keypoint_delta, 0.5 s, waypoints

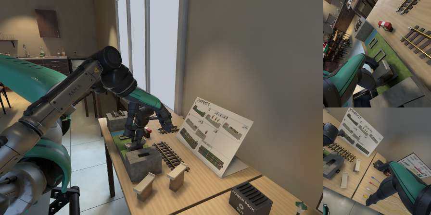R -40 238 466, 0 100 0, 90 0 43, 96, tips 15 -12 123, 21 106 124, 4 106 125, -13 107 122, -28 104 102. L -121 494 791, -13 98 -18, 42 -11 -90, 27, tips 15 -25 124, 24 -67 125, 6 -67 125, -10 -43 56, -22 -42 51. Base. Camera 594, 1 35 94, 100 -2 0

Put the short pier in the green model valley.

R500500500 L520508486468504532481493506t501483495i499508498m500508497r500500500l501501501 B500500500
